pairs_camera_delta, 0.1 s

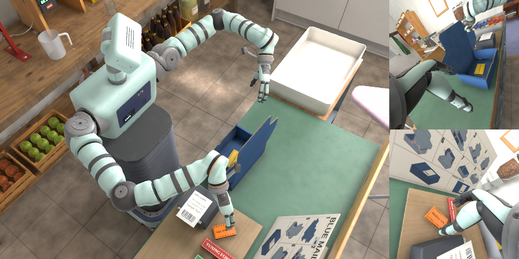R 106 284 1084, 5 58 81, 23 78 -58, 67, tips 13 0 105, 18 79 106, 3 78 106. L 244 -148 1287, -24 72 65, -24 -69 68, 81, tips 13 10 103, 18 -89 104, 4 -89 105. Base. Camera 1175, -6 -57 -82

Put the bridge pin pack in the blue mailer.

R: position x=+0 y=+30 z=+8 rotation rx=-0.6 ry=+1.1 rz=+0.6 index index_x=+0 index_y=+0 index_z=+0 middle middle_x=+0 middle_y=+0 middle_z=+0 | L: position x=+0 y=+0 z=-1 thumb thumb_x=+0 thumb_y=+0 thumb_z=+0 index index_x=+0 index_y=+0 index_z=+0 middle middle_x=+0 middle_y=+0 middle_z=+0 | base forward=+0 left=+0 turn_left=+0.0
